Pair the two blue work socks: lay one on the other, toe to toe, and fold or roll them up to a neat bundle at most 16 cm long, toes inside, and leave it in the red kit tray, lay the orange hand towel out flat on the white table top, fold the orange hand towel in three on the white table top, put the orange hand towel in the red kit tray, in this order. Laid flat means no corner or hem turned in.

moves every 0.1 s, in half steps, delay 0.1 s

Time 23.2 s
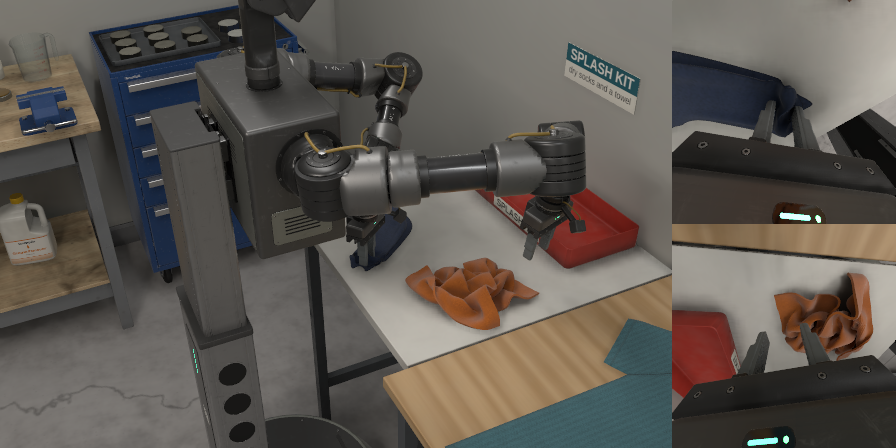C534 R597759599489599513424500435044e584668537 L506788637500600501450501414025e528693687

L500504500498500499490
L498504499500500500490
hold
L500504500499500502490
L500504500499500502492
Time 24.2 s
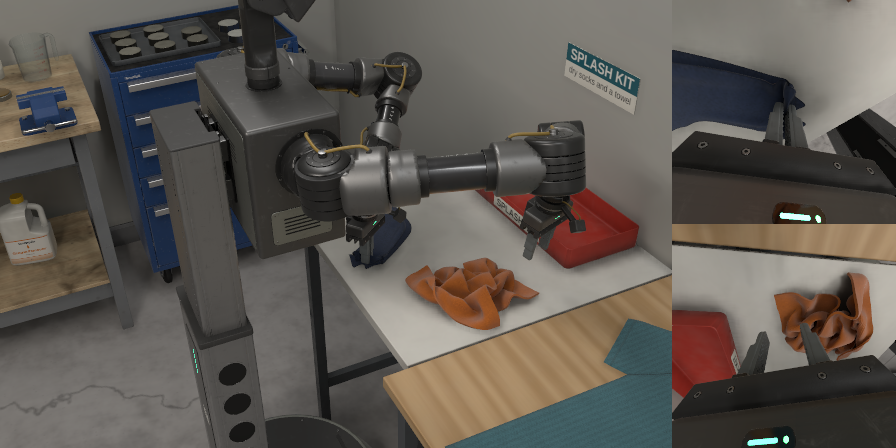C534 R597759600489599513424500435044e584668537 L506788637501600500450500414005e527693687

hold
hold
hold
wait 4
L501494507500496500500
L503480514500494500500
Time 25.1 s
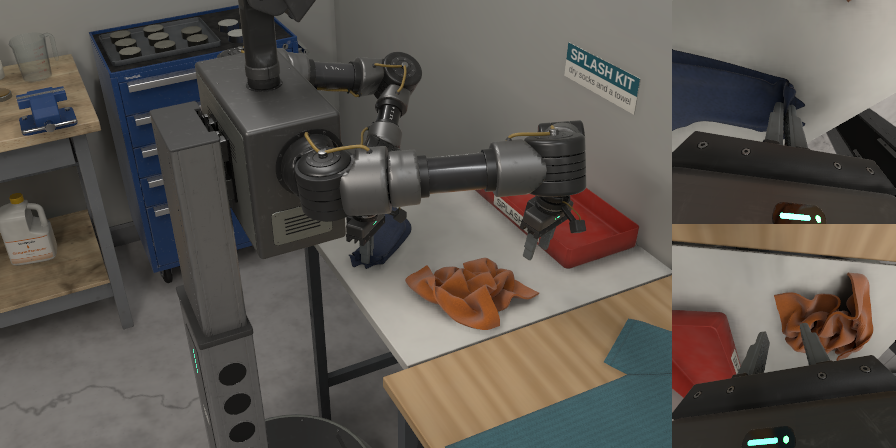C534 R597759600489599513424500435044e584668537 L506788637500600500450500413005e527693688

L506456528500488500500
L508438538500484500500
L509430547500480500500
L509436551501476503500
L513446559501470503500
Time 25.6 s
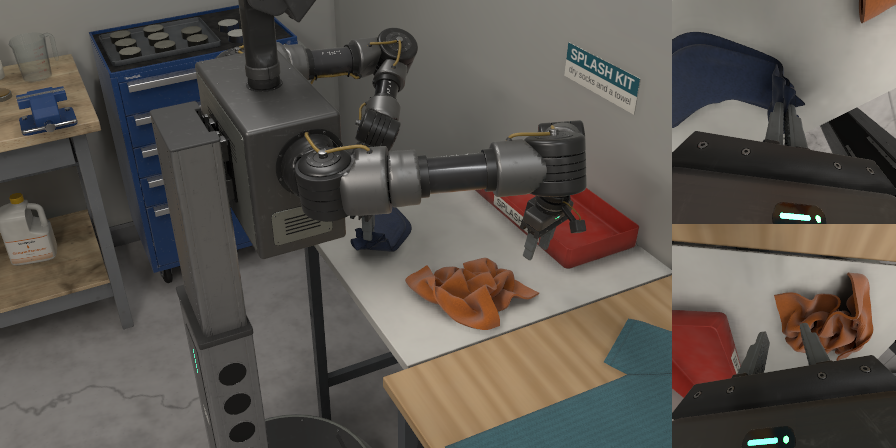C534 R597759600489598513424500435044e584668537 L508775646501600500462500408005e526681696

L514456566500464500500
L515466569500460500500
L514472571500460500500e448458576
L516484573496460498500
L516496573494462498500
